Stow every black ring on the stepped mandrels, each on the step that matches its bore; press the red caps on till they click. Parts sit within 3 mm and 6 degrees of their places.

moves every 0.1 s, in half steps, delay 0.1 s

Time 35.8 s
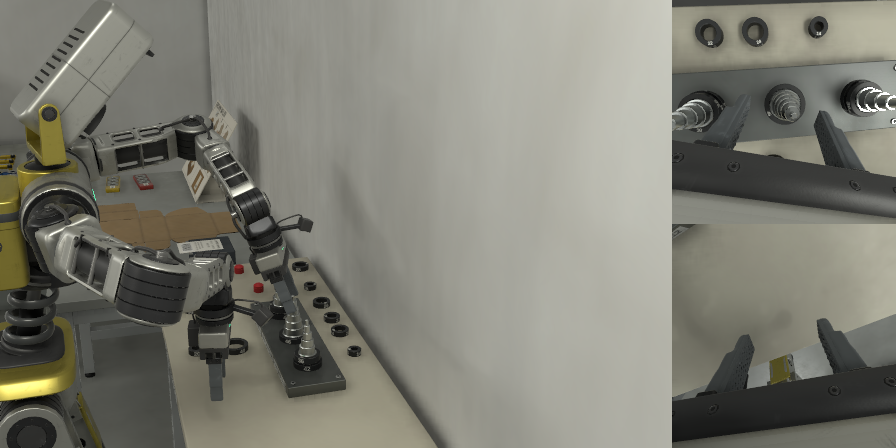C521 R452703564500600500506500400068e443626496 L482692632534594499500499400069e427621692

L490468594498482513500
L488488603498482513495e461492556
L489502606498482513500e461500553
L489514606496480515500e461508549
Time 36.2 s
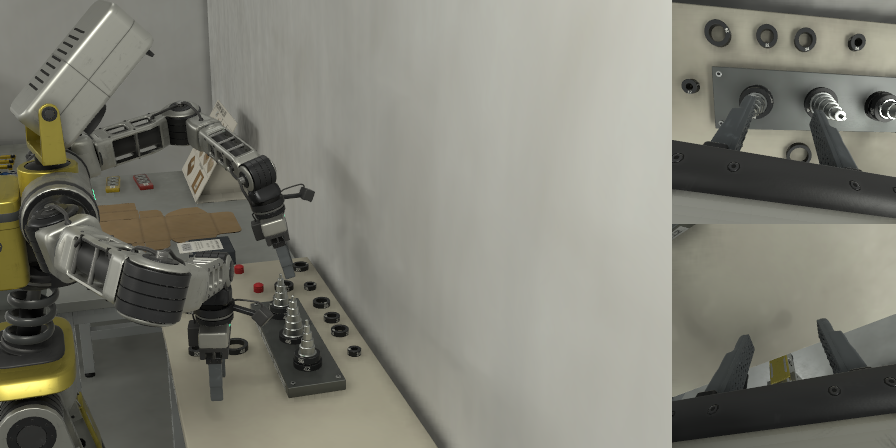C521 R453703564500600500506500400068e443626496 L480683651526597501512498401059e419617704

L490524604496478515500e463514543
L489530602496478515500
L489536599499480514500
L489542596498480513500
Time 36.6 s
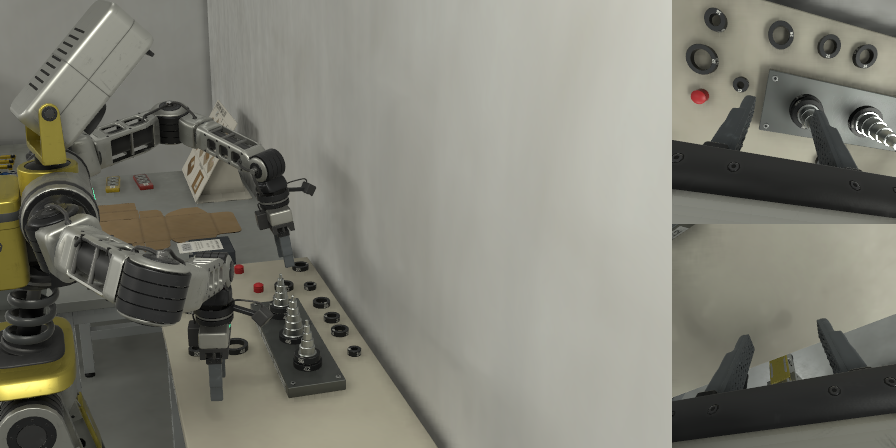C521 R452703564500600500506500400068e443626496 L477688673515599501528497404059e411620713

L490548594498482513500
L490556590498482513500
L492564581499484512500
L492564564498488509500
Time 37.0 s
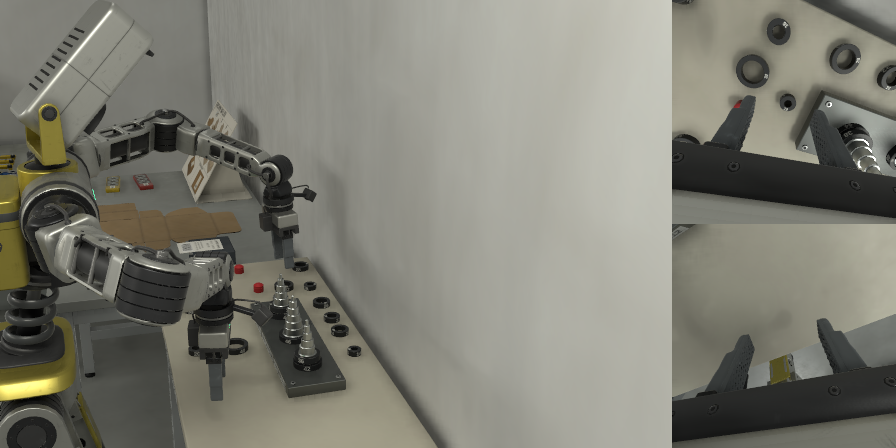C521 R452703564500600500506500400068e443626496 L475698693505600501541499409059e406626718

L495556541499490504500
L497540520500494503500
hold
L500504500
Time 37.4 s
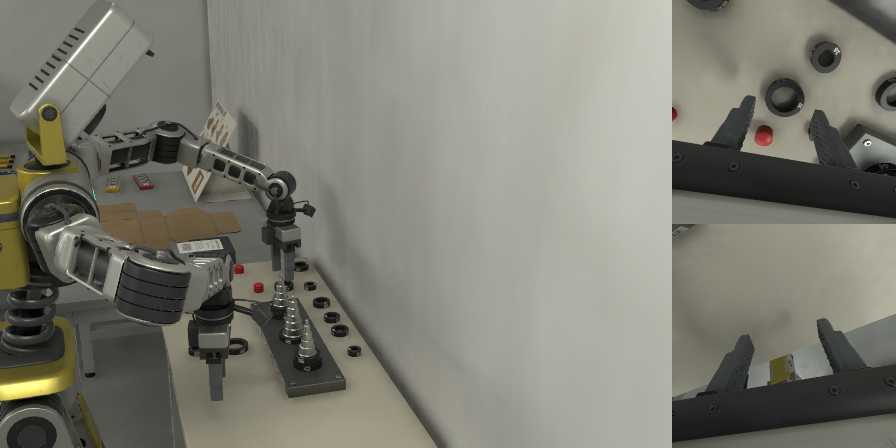C521 R452703564500600500506500400068e443626496 L473710703500600500548500412059e406632718

hold
L500500500
L501510498
L502532497
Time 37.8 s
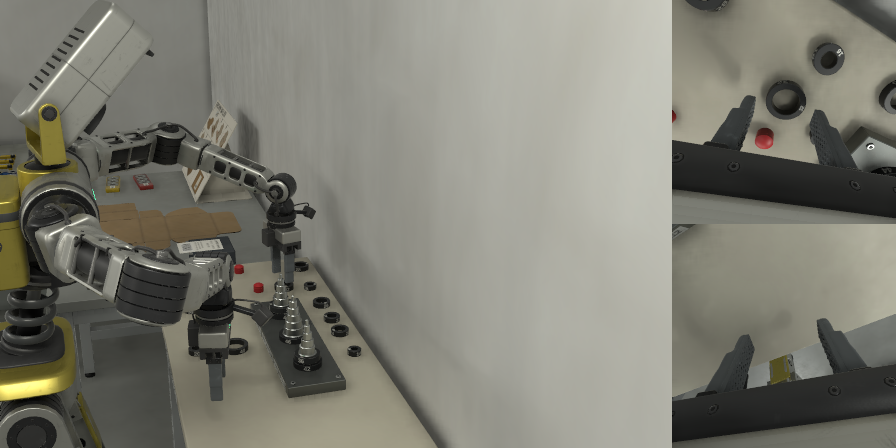C521 R452703564500600500506500400068e443626496 L473710703500600500548500412059e406632718

L501540498
L501526498
L501512498500500500476
L500506500
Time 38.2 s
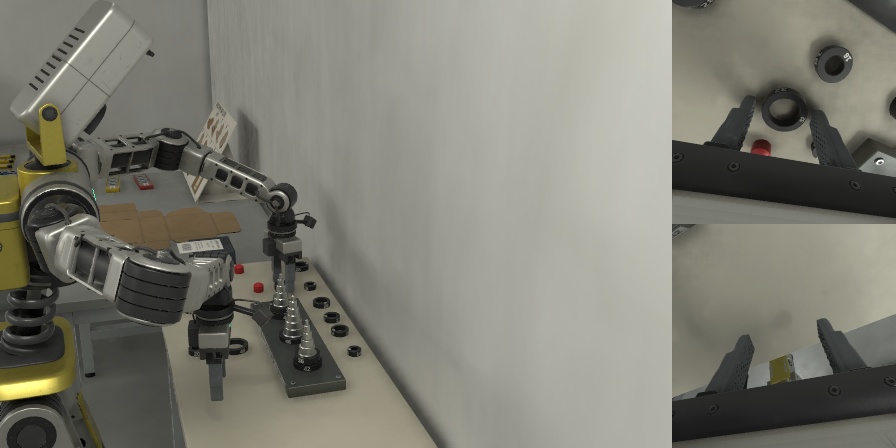C521 R453703564500600500506500400068e443626496 L473717703500600500548500412059e407636716

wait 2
L499500502
hold
L501484496
L501456486e500470503
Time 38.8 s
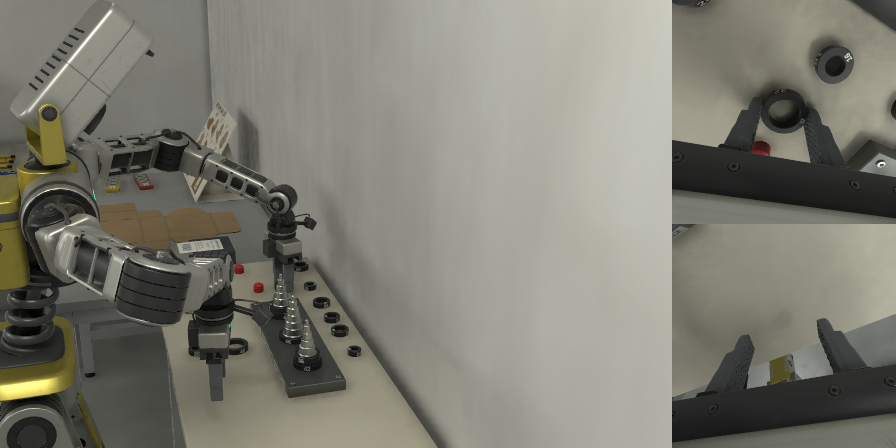C521 R452703564500600500506500400068e443626496 L473717703500600500548500412044e408636716

L502432464500504500500
L501424438500506500500
L501424421500508500500
L500428413500508500500
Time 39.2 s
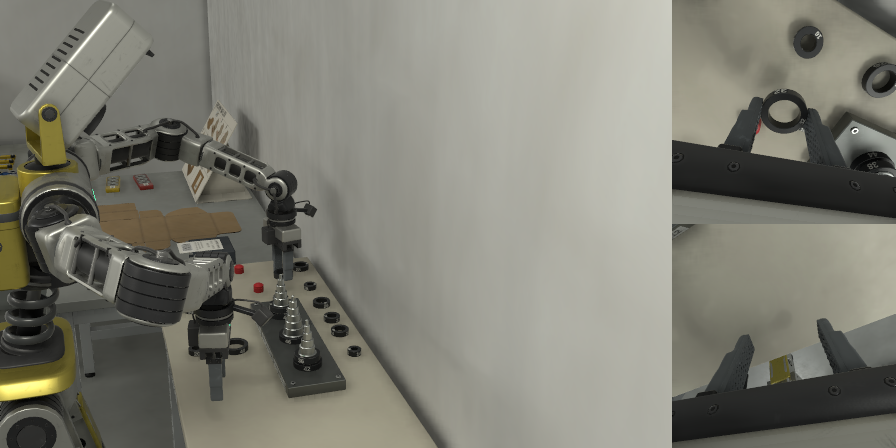C521 R452703564500600500506500400068e443626496 L474705695500600500546500411044e408629716

L501434408500508500500
L500438406499508502500
L501444404499508502500
L503452402500508500500
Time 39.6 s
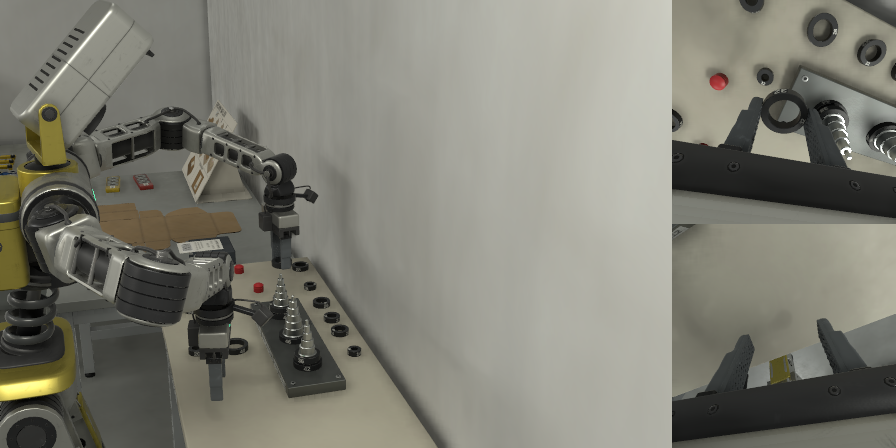C521 R452703564500600500506500400068e443626496 L474691676500600500540500408044e413622712

L501470411500508500500e531478458
L499494434
L500508463
L501508486
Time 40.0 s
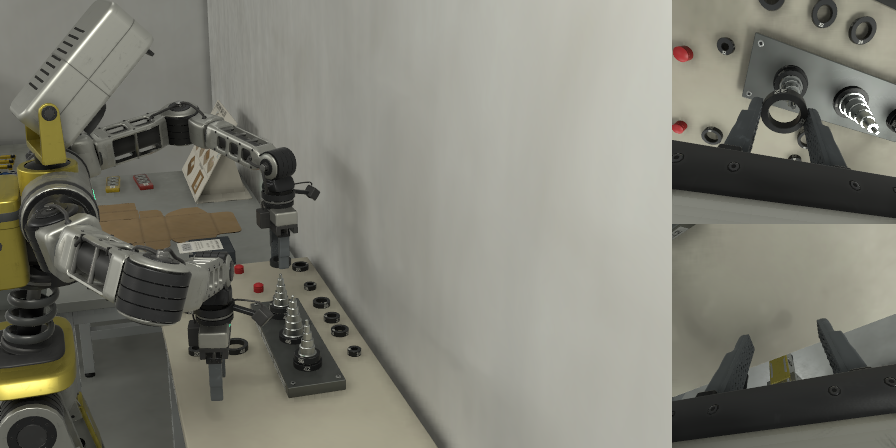C521 R453703564500600500506500400068e443626496 L474684658500600501536501407044e419617703

L502502497498500499500
hold
hold
L499518502
